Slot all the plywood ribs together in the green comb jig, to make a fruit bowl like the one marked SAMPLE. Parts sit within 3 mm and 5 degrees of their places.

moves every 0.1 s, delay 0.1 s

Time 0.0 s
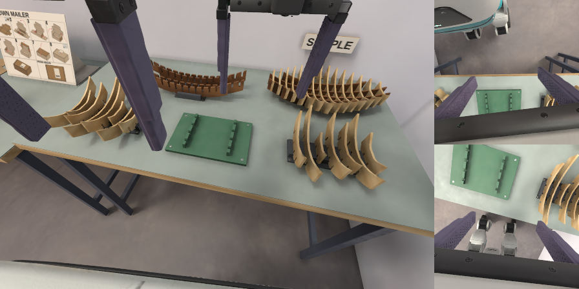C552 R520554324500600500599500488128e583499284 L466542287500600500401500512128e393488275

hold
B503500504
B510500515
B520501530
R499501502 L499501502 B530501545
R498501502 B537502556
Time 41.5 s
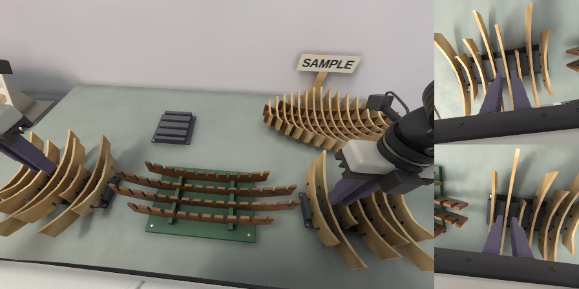C552 R566602290499600500599500488017e629528249 L397596310500600500599500487018e360542245

L488517501
L496510501
hold
L500500500
hold
L500501500
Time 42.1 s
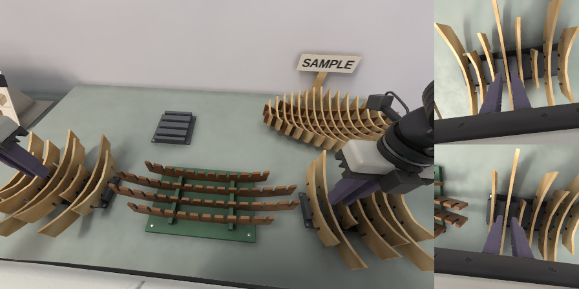C552 R566602290500600500599500488017e629528249 L391601310500600500599500488018e360543243

L500506500
L501512499
L501518499
L500523500
L500521501
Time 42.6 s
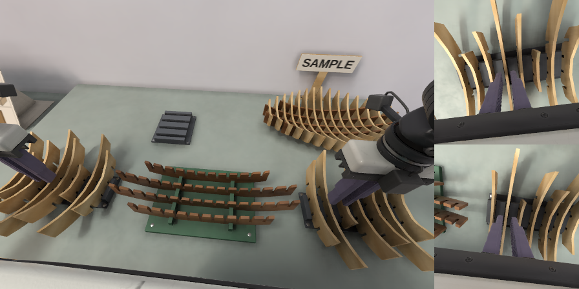C552 R566602290500600500599500488017e629528249 L392608310499600500599500488018e360543242

L500515500
L500508499
L500503500
hold
hold
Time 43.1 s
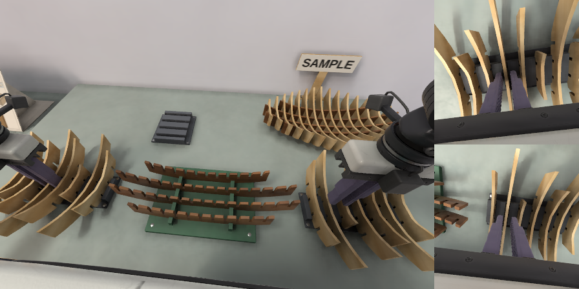C552 R566602290500600500599500488017e629528249 L391614310499600500599500488018e360543242

L500500500500500500483
hold
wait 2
L500499500
L500493500
L500485500
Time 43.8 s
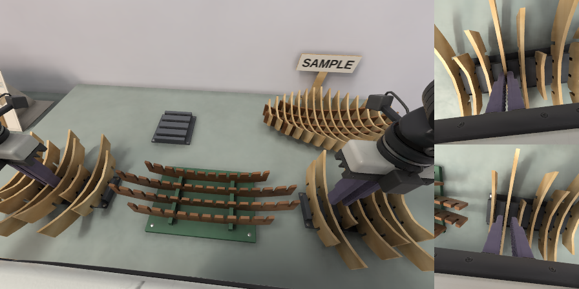C552 R566602290500600500599500488017e629528249 L391613310499600500599500488005e360543242

L500473500
L501462500
L507458499
L515460499500500500500
L529473497
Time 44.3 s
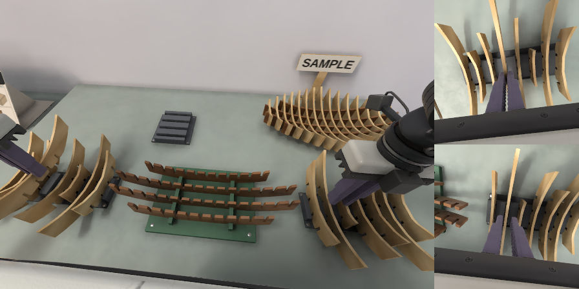C552 R566602290500600500599500488017e629528249 L393597310500600500599500488005e360542243

L542487496
L549495496
L551499496
L551501495e509478530
L551500495e512474532
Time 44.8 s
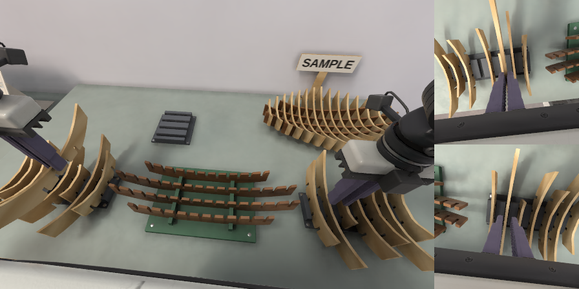C552 R566602290500600500599500488017e629528249 L418590307499600500599501488005e364531259

L551499495
L552500495
L552501496
L551501496e531477539
L551500496e535476537
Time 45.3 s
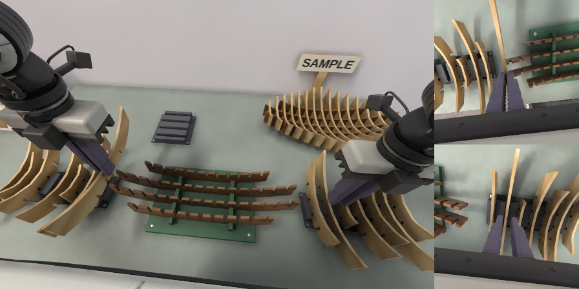C552 R566602290500600500599500488017e629528249 L445589304498600500599502488005e378517280

L552500496e539478535
L552500496e543481533
L552500496
L552501496
L551502496
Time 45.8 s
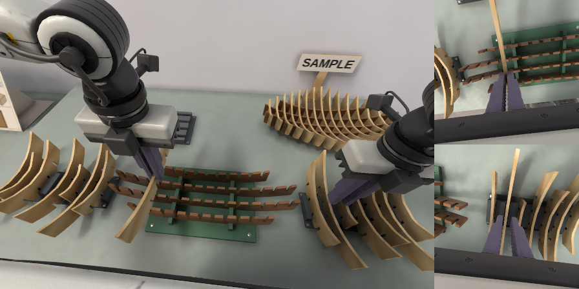C552 R566601290500600500599500488017e629528249 L470589301498600500599502488005e398508295

L545511497
L536522498
L521524499e523507511
L508520500500500498500e509506505
L502512501
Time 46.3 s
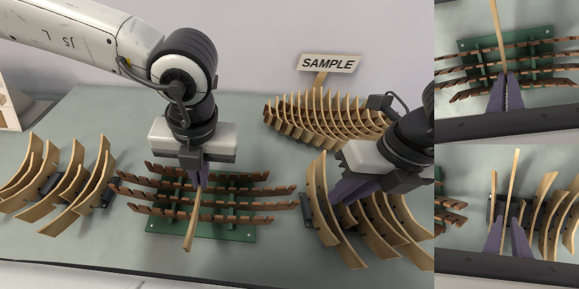C552 R566602290500600500599500488017e629528249 L491597298499600500599501488005e420508305

L500505501
hold
hold
R500504500 L499508500
R500509500 L499516500
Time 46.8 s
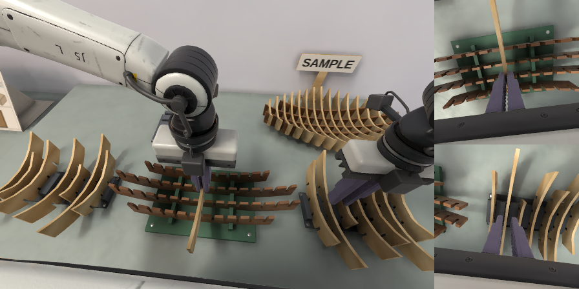C552 R566602290500600500599500488017e629528249 L491600299500600500599500488005e420509306

R499515500 L500519500
R499519500 L501518500
R500518500 L500515500
R500515500 L500513500
R500511500501499500500 L500511500
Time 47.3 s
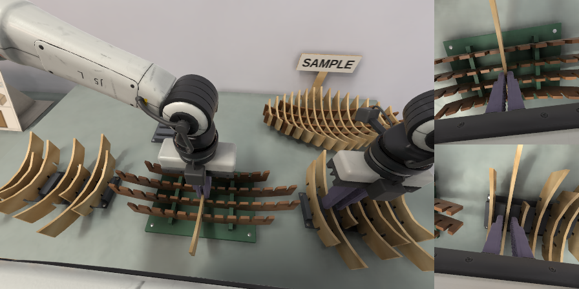C552 R566609290500600499599500488017e629531250 L491609299500600500599500488005e422513308

R500508500 L500509500
R500505500 L500505500
R500502500
hold
hold
